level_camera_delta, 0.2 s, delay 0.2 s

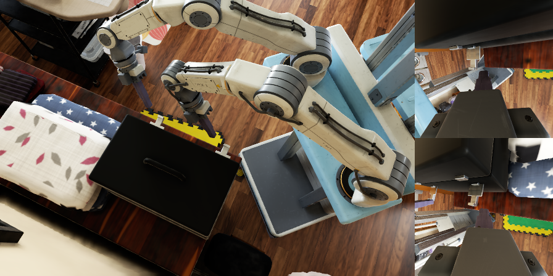R -194 914 459, 30 82 -48, -78 50 36, 0. L 17 908 350, 39 86 -34, -78 50 37, 0. Camera 1104, 0 94 35, 100 0 0

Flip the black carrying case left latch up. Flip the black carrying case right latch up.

R512534480 L517535486500500500501
